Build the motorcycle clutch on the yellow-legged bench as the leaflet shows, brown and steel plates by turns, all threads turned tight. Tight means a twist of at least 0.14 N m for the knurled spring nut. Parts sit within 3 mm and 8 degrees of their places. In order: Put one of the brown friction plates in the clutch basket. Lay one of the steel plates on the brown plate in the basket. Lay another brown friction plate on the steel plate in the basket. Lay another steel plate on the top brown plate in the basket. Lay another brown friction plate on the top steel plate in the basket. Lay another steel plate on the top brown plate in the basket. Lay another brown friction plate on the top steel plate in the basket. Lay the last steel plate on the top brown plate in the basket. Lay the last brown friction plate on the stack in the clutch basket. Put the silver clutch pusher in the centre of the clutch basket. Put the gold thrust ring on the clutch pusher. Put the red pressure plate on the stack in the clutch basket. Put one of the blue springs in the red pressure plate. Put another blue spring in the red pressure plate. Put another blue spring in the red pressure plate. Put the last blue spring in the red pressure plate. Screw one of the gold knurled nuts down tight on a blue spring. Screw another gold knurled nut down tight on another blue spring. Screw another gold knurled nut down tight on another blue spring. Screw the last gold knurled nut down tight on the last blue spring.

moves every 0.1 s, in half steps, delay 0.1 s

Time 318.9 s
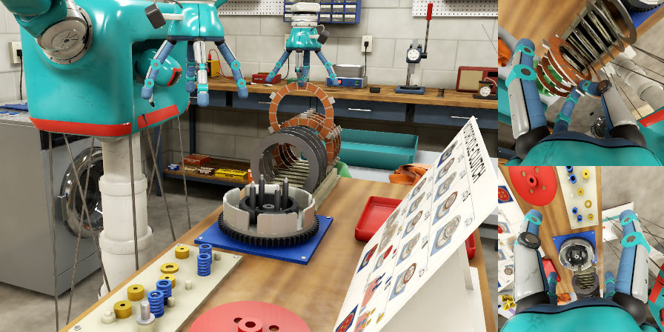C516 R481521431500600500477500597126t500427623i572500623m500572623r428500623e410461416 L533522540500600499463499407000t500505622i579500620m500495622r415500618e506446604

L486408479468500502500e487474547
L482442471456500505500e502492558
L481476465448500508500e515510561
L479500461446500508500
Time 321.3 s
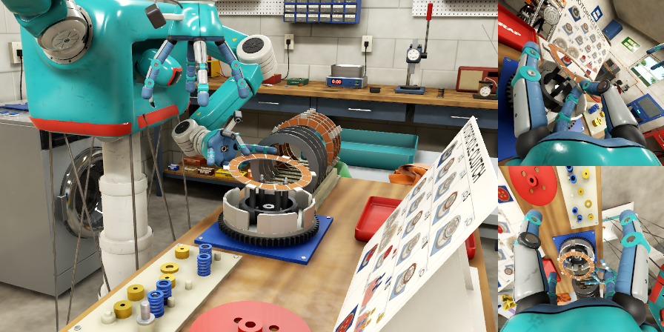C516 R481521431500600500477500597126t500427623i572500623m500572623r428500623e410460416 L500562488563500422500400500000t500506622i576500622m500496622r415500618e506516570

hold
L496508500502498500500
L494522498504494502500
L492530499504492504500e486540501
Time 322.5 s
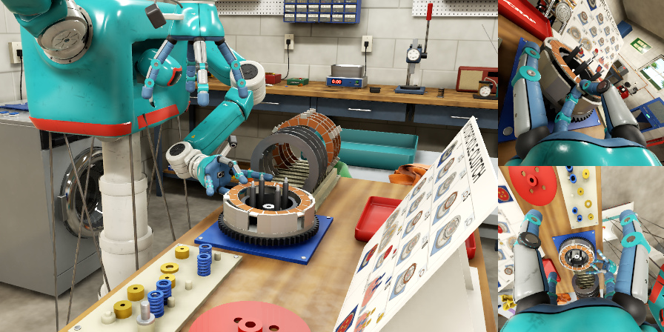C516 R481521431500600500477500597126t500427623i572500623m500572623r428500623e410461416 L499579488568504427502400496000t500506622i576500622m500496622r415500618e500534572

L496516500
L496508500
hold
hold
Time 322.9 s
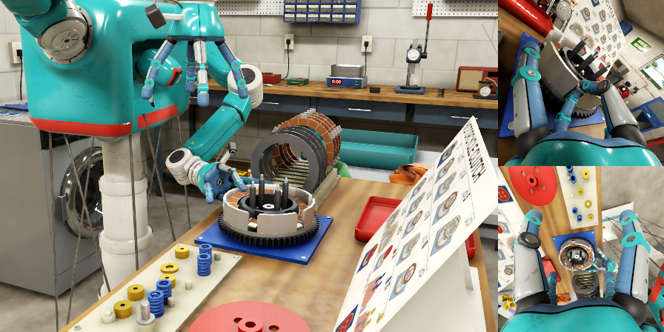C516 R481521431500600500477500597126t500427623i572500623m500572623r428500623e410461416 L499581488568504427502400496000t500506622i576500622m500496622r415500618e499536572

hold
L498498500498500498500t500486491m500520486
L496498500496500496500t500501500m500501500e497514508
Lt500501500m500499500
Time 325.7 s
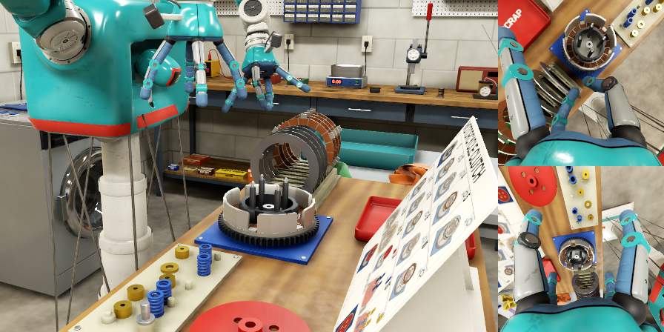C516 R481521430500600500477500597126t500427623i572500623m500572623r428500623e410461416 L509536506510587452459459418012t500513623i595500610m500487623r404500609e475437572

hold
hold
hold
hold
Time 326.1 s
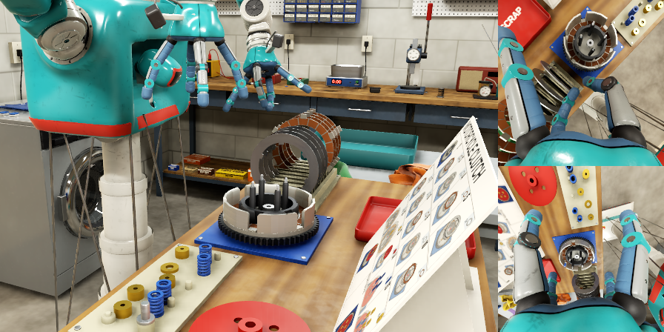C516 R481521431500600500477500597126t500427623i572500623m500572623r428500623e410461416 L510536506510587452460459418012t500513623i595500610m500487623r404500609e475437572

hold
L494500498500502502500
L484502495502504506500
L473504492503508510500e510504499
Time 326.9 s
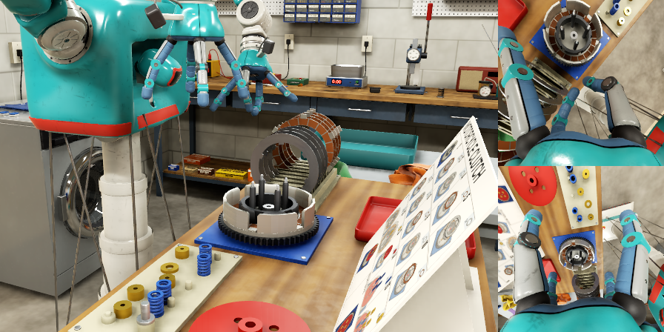C516 R481521431500600500477500597126t500427623i572500623m500572623r428500623e410460416 L499539504493589455457456421012t500513623i595500610m500487623r404500609e479439573

L450506500511518519500e533516508
L452504504513518519500e535518507
L461502509515516517500e535520507
L469502512519514513500e537522509
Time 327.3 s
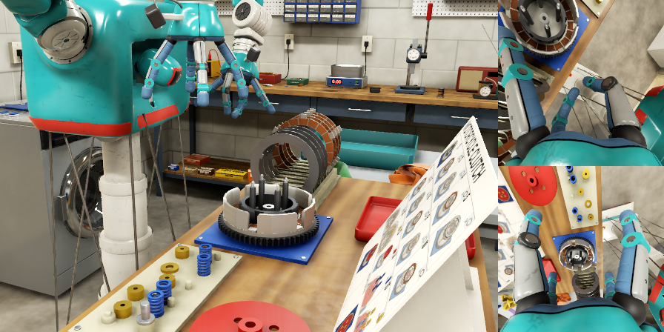C516 R481521431500600500477500597126t500427623i572500623m500572623r428500623e410460416 L489540506475591466453458423012t500513623i595500610m500487623r404500609e486443574

L479500516519512507500e537524511
L493498517520510502500e537526511
L505498518520508497500e537526511
L519496515517504491500e535526513
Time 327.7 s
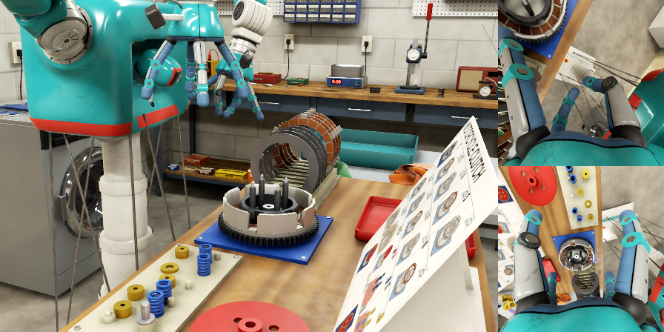C516 R481521431500600500477500597126t500427623i572500623m500572623r428500623e410460416 L487541510471594483447469421012t500513623i595500610m500487623r404500609e495448577

L531496512517498485500e533528514
L543494509515494481500e531528512
L551492506510492479500e529524512
L555490506508488477500e527524512
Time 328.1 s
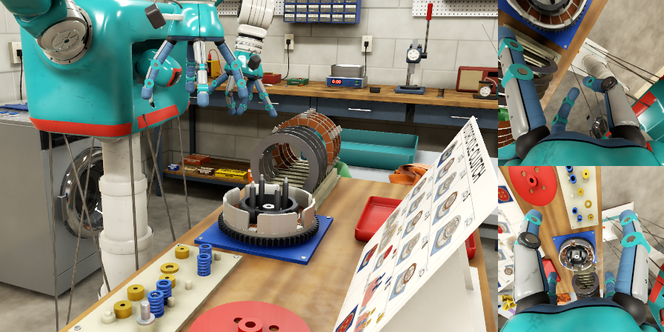C516 R481521431500600500477500597126t500427623i572500623m500572623r428500623e410460416 L497540512484599493447485416012t500513623i595500610m500487623r404500609e502454580

L556488502506486475500e523524512
L556488502504484478500e521522510
L552488500500484480500e517516511
L544486501499486482500e515514509
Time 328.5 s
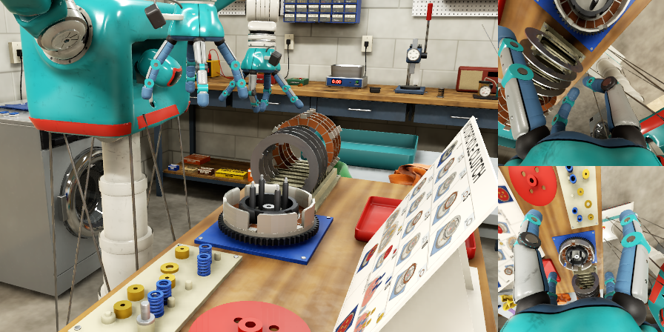C516 R481521431500600500477500597126t500427623i572500623m500572623r428500623e410460416 L510538513502600495456496410012t500513623i595500610m500487623r404500609e506458583

L536488501499488484500e510512505
L528490502499490488500e508510503
L516492501499494492500e506508502
L508494499
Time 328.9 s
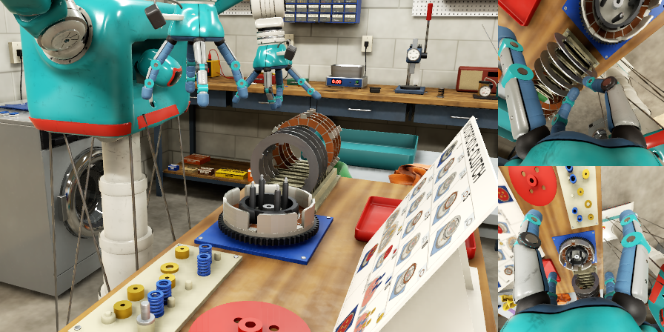C516 R481521431500600500477500597126t500427623i572500623m500572623r428500623e410461416 L517536513511599495463500407012t500513623i595500610m500487623r404500609e508461584

L502498500500498498500
hold
hold
hold
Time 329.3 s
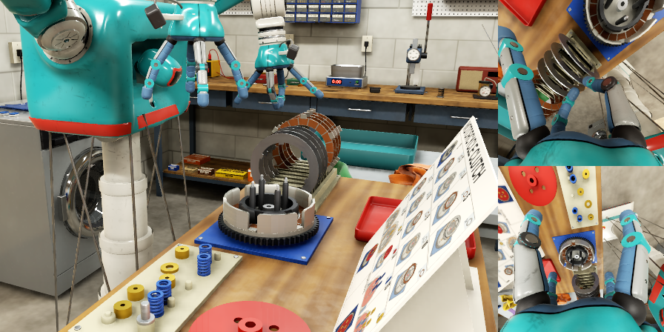C516 R481521431500600500477500597126t500427623i572500623m500572623r428500623e410461416 L518536513512599495464500407012t500513623i595500610m500487623r404500609e508461584

L498514498
L500532496500502500500
L504546496
L506550496
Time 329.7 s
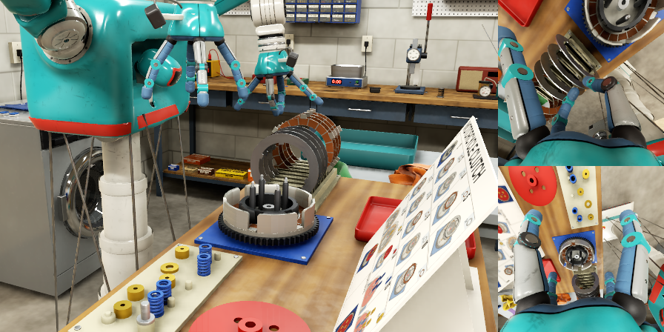C516 R481521431500600500477500597126t500427623i572500623m500572623r428500623e410461416 L518543512512599495463500407012t500513623i595500610m500487623r404500609e509464582

L502544496
L502536498
L502528500
L500522500t500496500i501500499m500504500
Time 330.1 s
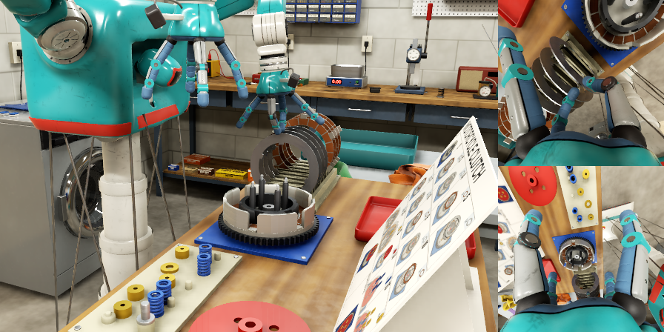C516 R481521431500600500477500597126t500427623i572500623m500572623r428500623e410461416 L519552511512599495463500407012t500513623i595500610m500487623r404500609e510470580

L500510500t500495500m500505500
Lt500495500m500505500
L500498502t500495500m500506500
Lt500495500m500506500
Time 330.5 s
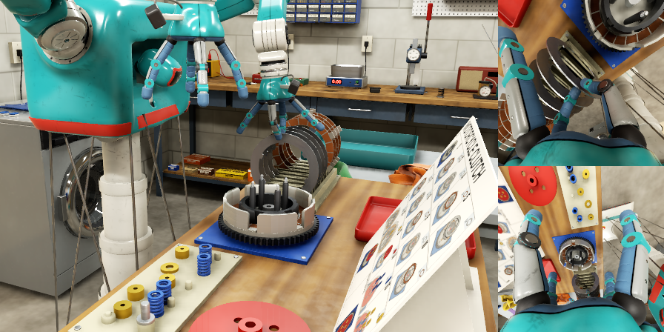C516 R481521431500600500477500597126t500427623i572500623m500572623r428500623e410461416 L519554511512599495463500407002t500507623i595500610m500492624r404500609e511471580

Lt500497498m500505497
Lt500487491i499500500m500520486r503500503
Lt500477482i497500502m500532471r505500504
Lt500474477i495500504m500536464r505500504
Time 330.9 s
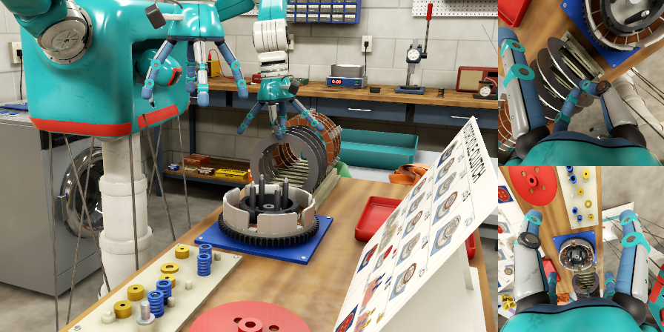C516 R481521431500600500477500597126t500427623i572500623m500572623r428500623e410461416 L519554512512599495463500407000t500505622i592500612m500495623r406500610e511471580

Lt500475478i495500503m500535465r505500504
L498492500t500475479i497500502r505500504
L498472500i498500501r506500504
L498444500r506500504
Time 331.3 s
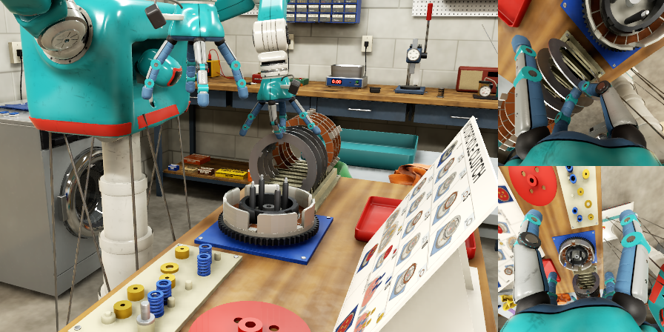C516 R481521431500600500477500597126t500427623i572500623m500572623r428500623e410461416 L519552511512599495463500407000t500504622i584500618m500495622r412500615e510470580

L498416502i501500499r506500504
L498394500r506500503
L500384500r506500503
L500386500498500502500
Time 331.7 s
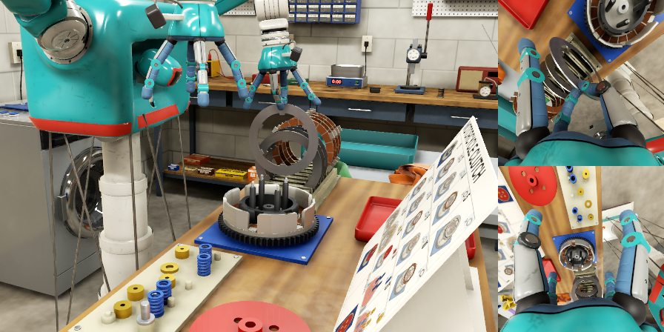C516 R481521431500600500477500597126t500427623i572500623m500572623r428500623e410461416 L519531512512599495463500407000t500504622i581500620m500495622r420500620e508460584

L502396502485500509500t500476480r505500502e497462538
L506408504469500516500
L510438505460500523500
L512470503454502526500
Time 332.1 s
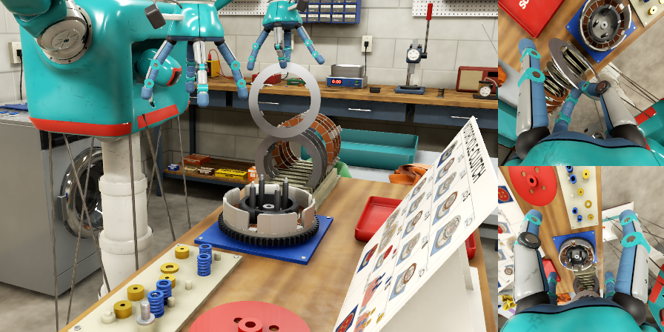C516 R481521431500600500477500597126t500427623i572500623m500572623r428500623e410460416 L521512512501597475465477409000t500504622i580500620m500495622r424500621e511456596

L510494501452502528500
L508506499450502528500
L506514500450502528500
L506516498450500528500
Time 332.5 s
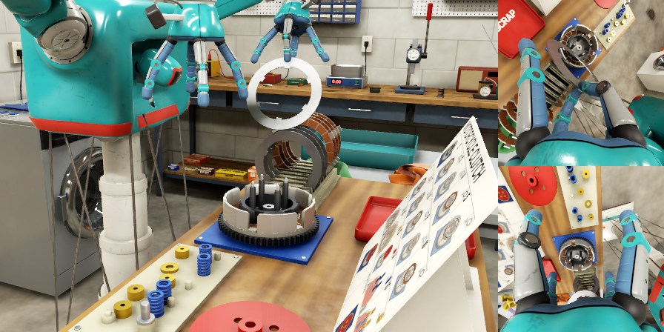C516 R481521431500600500477500597126t500427623i572500623m500572623r428500623e410460416 L523513511482580442472439426000t500504622i580500620m500495622r424500621e520469613

L504522494450498528500
L499528488448496526500
L489538485448490522500
L481544483451482516500
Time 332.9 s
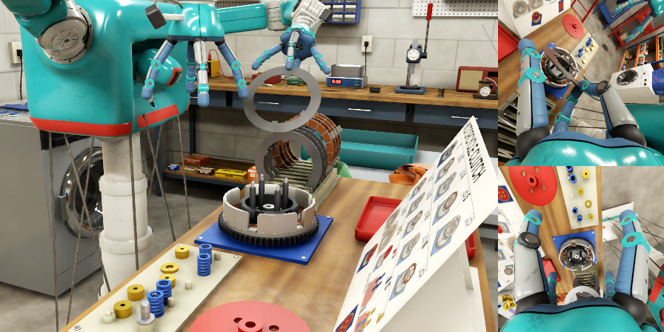C516 R481521431500600500477500597126t500427623i572500623m500572623r428500623e410460416 L523520507473547416488412454000t500505622i580500620m500496622r424500621e525492623

L474544480461474509500
L468544478468470506500
Re498500500 L460540479472470504500e501454466
L462536481478468500500t500474478m500534466e499438440
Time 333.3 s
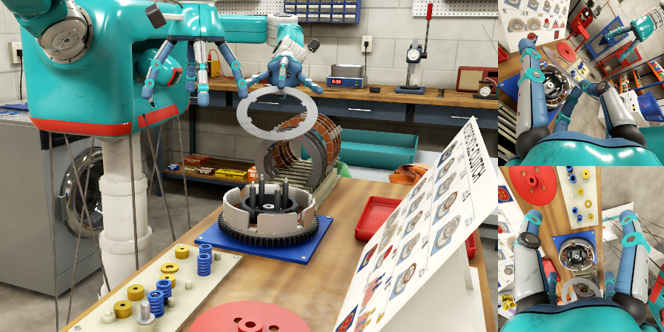C516 R481521431500600500477500597126t500427623i572500623m500572623r428500623e410460416 L516530502490523403500403477000t500505622i580500620m500496622r425500621e525495622

L473536482486464497500e496466426
L470540478488460495500e496510424
L460550473487452493500e491540402
L455554465489446493500
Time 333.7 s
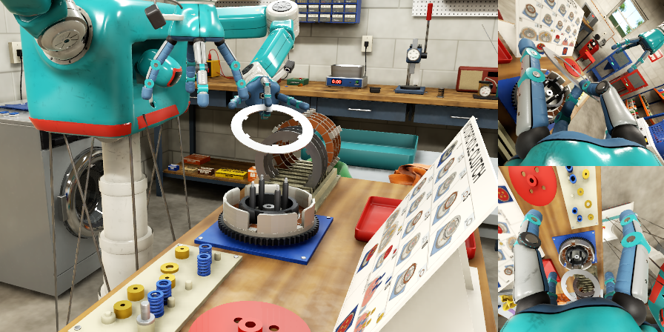C516 R481521431500600500477500597126t500427623i572500623m500572623r428500623e410461416 L510540497520513403502401487000t500505622i580500620m500496622r425500621e524494604

L453556457489444491500
L455564459489446493500
L461574465486454495500
L472572472486468495500e433602435
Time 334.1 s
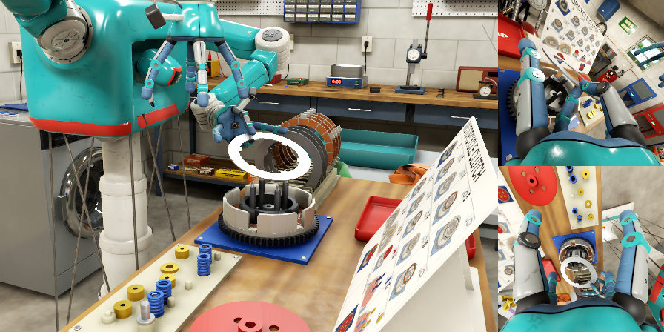C516 R481521431500600500477500597126t500427623i572500623m500572623r428500623e410460416 L502555489556505417501400495000t500505622i580500620m500496622r425500622e513518581

L483552485490484497500
L494528496494494498500
L498514502
L500502500
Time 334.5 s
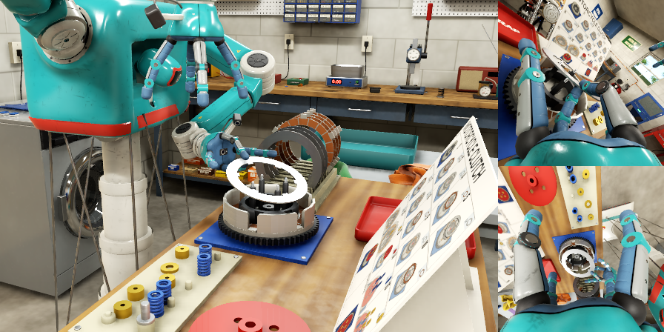C516 R481521431500600500477500597126t500427623i572500623m500572623r428500623e410460416 L500564487562501422500400499000t500505622i580500620m500496622r425500622e507527576

L500498500498500500500
L498496500m500534467
hold
hold
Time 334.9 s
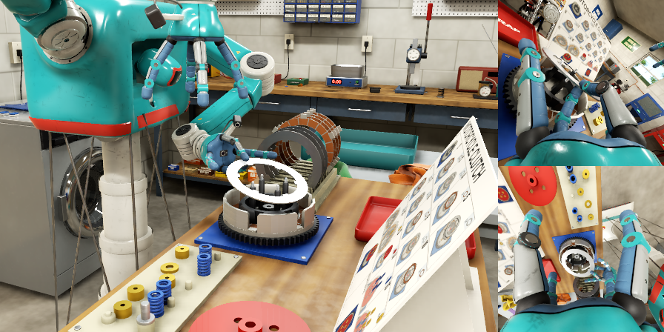C516 R481521431500600500477500597126t500427623i572500623m500572623r428500623e410460416 L500564487562500422500400500000t500505622i580500620m500496622r425500622e507527576

L500506498500498498500
L502516496500494498500
L500522496
L498524498
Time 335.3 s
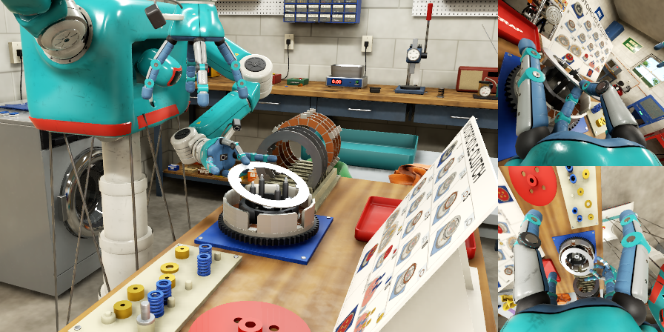C516 R481521431500600500477500597126t500427623i572500623m500572623r428500623e410460416 L500567486565500424499400499000t500505622i580500620m500496622r425500622e504530575

L498524500
L498522500
L498522500
L498522502
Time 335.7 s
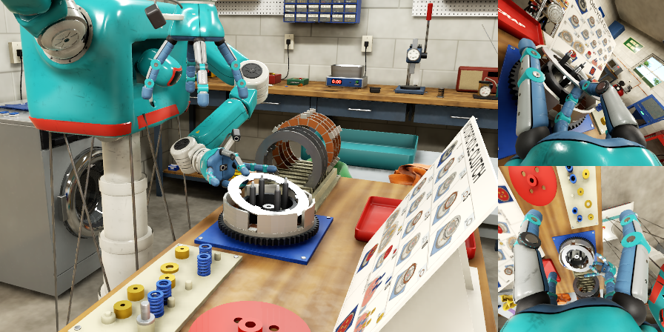C516 R481521431500600500477500597126t500427623i572500623m500572623r428500623e410460416 L501573486565500424499400500000t500505622i580500620m500496622r425500622e502533575

L496522502t500473477m500533469
L496518502
L494514502
L494512504
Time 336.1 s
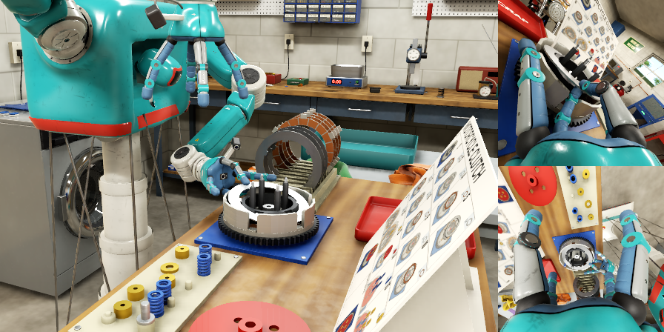C516 R481521431500600500477500597126t500427623i572500623m500572623r428500623e410460416 L500578486565500424499400499000t500505622i580500620m500496622r425500622e500536575

L494506502
hold
hold
L496498502498500498500t500479484i503500498m500527478
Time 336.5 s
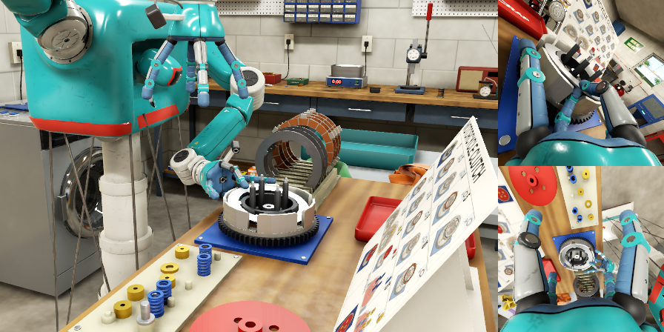C516 R481521431500600500477500597126t500427623i572500623m500572623r428500623e410460416 L500579487565500424499400499000t500505622i581500620m500496622r425500622e500537575

L496498502496500498500t500492495i501500499m500511494
L496498502496500498500t500501500i501500500m500499500
L494498502t500502500i501500500m500498500
L491502509t500502499m500497499
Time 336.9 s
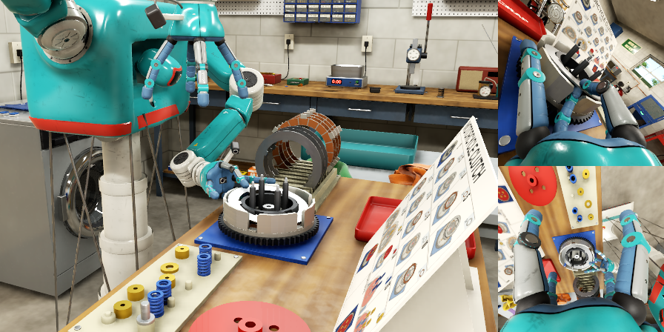C516 R481521431500600500477500597126t500427623i572500623m500572623r428500623e410460416 L500579487565497424498400502000t500508623i580500621m500494623r425500622e499538575

L485508517t500503499m500496500
L480508524t500505500i506500496m500493501r491500495
L478502526502500500500i511500493m500492501r486500492e502502504
L484476521506506500500i510500493m500493501e522474504
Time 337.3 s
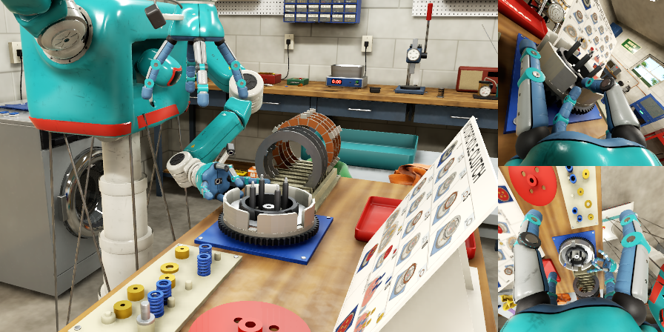C516 R481521431500600500477500597126t500427623i572500623m500572623r428500623e410460416 L496581491564498423498400501010t500512623i582500619m500489623r418500618e499539577

L493446515512514501500i512500491m500497500r488500492
L501418514518522503500m500500501r491500494
L505402516522530502500i507500495m500501500r493500495
L516406525524538502500
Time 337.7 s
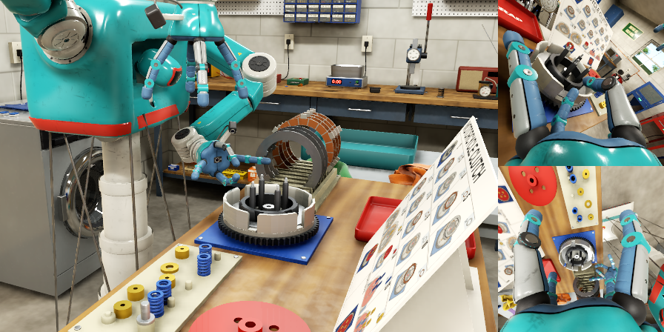C516 R481521431500600500477500597126t500427623i572500623m500572623r428500623e410460416 L495565494551509414499401489013t500513623i592500612m500486623r405500610e512521581

L525422536526542504500i503500497m500501500e561352566
L532438546526544504500i503500497
L536450549527546506500
L538456551527548506500i502500498
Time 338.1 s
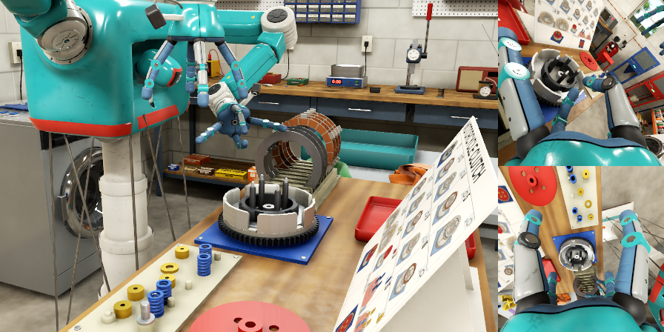C516 R481521431500600500477500597126t500427623i572500623m500572623r428500623e410461416 L501551503520528406495405470013t500513623i595500609m500487623r404500609e523490599

L538460551529548506500
L536462547527544506500
L536464545527542506500
L536468545526544504500
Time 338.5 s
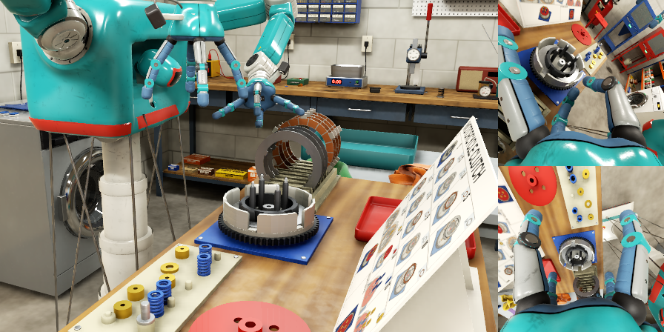C516 R481521431500600500477500597126t500427623i572500623m500572623r428500623e410461416 L509543514488547412487412455012t500513623i596500608m500487623r404500609e523480621

L538470545526544504500
L540470549530540504500
L542470551536538501500e498484498
L540476551542530495500
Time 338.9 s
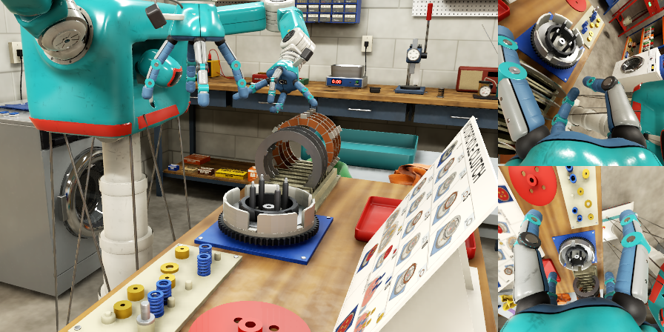C516 R481521431500600500477500597126t500427623i572500623m500572623r428500623e410460416 L518537526462564433473423442012t500513623i596500608m500487623r404500609e523484630

R498498500 L538486551545520487500
L538498547547506478500
L535506539546496474500
L531510536546490470500
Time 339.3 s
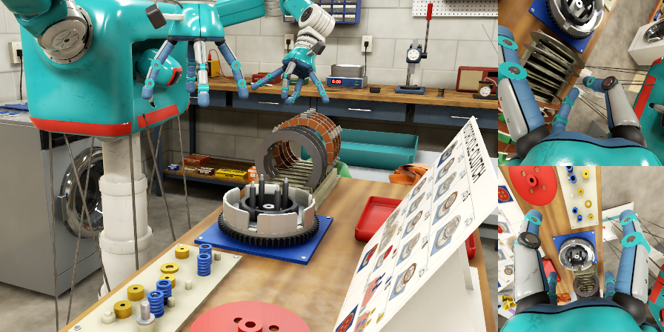C516 R481521431500600500477500597126t500427623i572500623m500572623r428500623e410460416 L526537537469587461460451422012t500513623i596500608m500487623r404500609e521471623

L529512534544488469500
L528512532542488471500
L528512530538488471500
L522508524530492476500e481466455
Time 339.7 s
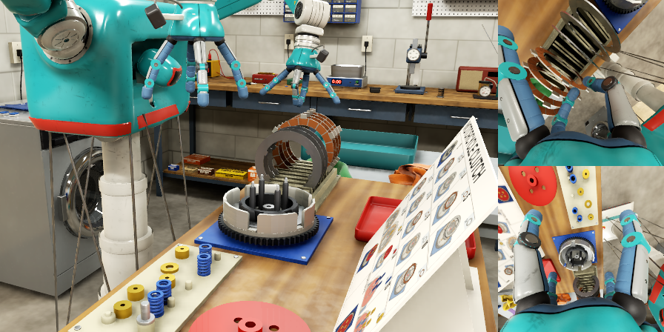C516 R481521431500600500477500597126t500427623i572500623m500572623r428500623e410460416 L534541544492599489461487409012t500513623i596500608m500487623r404500609e517461614

L513504517521494484500
L507502510511496491500
L502500504
hold
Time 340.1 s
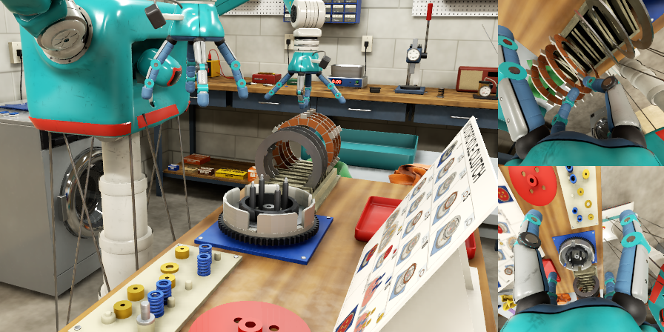C516 R481521431500600500477500597126t500427623i572500623m500572623r428500623e410460416 L536542547500600500464500407012t500513623i596500608m500487623r404500609e515458609

hold
L498500500
L498510500
L500522498
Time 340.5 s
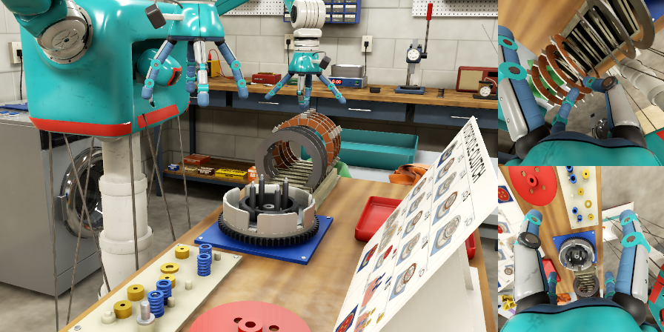C516 R481521431500600500477500597126t500427623i572500623m500572623r428500623e410460416 L536543547500600500464500407012t500513623i596500608m500487623r404500609e515458609

L500528498
L498528500
L498524500
L498518500t500496500m500505500
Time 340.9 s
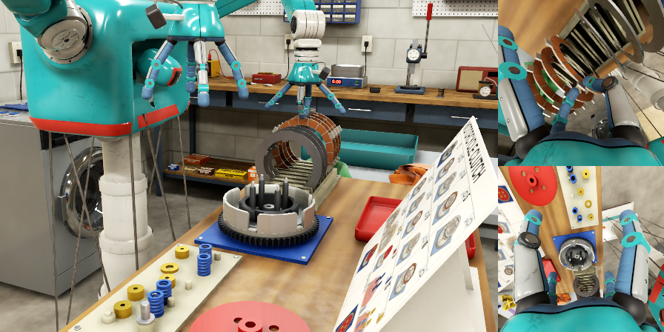C516 R481521431500600500477500597126t500427623i572500623m500572623r428500623e410460416 L536549546500600500463500407012t500513623i596500608m500488623r404500609e516461607

L498510502t500495500m500505500
Lm500504500
L500498502t500495500m500505500
Lt500495500m500505500
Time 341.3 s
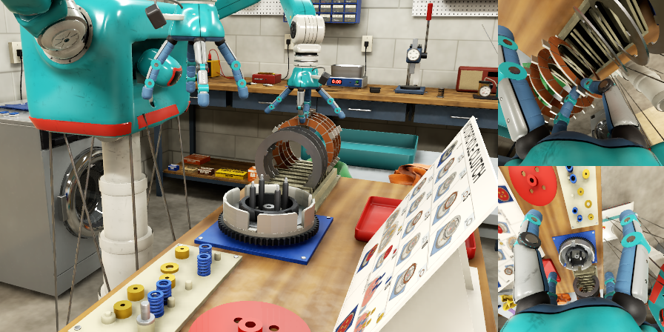C516 R481521431500600500477500597126t500427623i572500623m500572623r428500623e410460416 L536551547500600500464500407002t500508623i596500608m500493623r404500609e517462607

Lt500499499m500501499
Lt500490493i498500502m500517488r501500501
Lt500480484i497500503m500530474r504500503
Lt500474478i495500504m500536464r506500505
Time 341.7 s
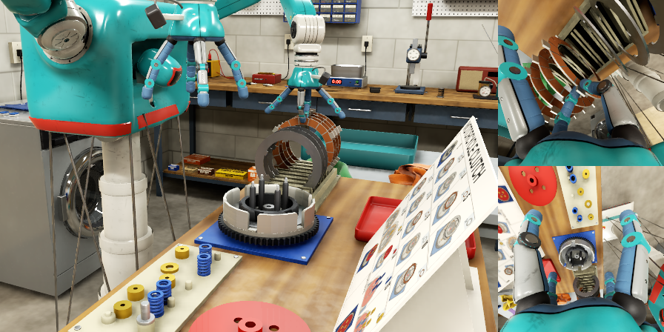C516 R481521431500600500477500597126t500427623i572500623m500572623r428500623e410460416 L536551547500600500464500407000t500506622i595500609m500495622r405500610e517462607

L498496502i495500504m500535465
Lt500476480i495500504m500534466r505500504
Li495500504r505500504
Li494500504r506500504
